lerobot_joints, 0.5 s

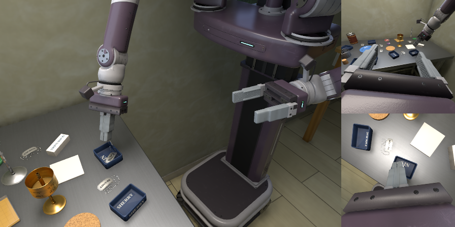R joints -12 58 19 75 81 10 79, 593 -35 100, 39 26 -88, 57 -82 1, 0. L joints 64 59 35 129 -84 -90 129, 326 226 235, 92 -38 -7, -38 -91 -15, 94. Torso joints 835. Camera 748 485 577, -47 -63 -62, -79 61 -2
{"right_j1.pos": -11.9, "right_j2.pos": 58.4, "right_j3.pos": 19.2, "right_j4.pos": 74.6, "right_j5.pos": 80.7, "right_j6.pos": 10.4, "right_j7.pos": 78.6, "right_grip.pos": 0, "left_j1.pos": 64.0, "left_j2.pos": 58.8, "left_j3.pos": 35.1, "left_j4.pos": 128.8, "left_j5.pos": -84.5, "left_j6.pos": -89.7, "left_j7.pos": 128.6, "left_grip.pos": 100, "t1.pos": 834.6}

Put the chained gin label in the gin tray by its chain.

{"right_j1.pos": -10.9, "right_j2.pos": 60.6, "right_j3.pos": 28.1, "right_j4.pos": 64.8, "right_j5.pos": 87.3, "right_j6.pos": 10.7, "right_j7.pos": 70.9, "right_grip.pos": 4, "left_j1.pos": 64.0, "left_j2.pos": 58.8, "left_j3.pos": 35.1, "left_j4.pos": 128.8, "left_j5.pos": -84.5, "left_j6.pos": -89.6, "left_j7.pos": 128.6, "left_grip.pos": 100, "t1.pos": 834.6}
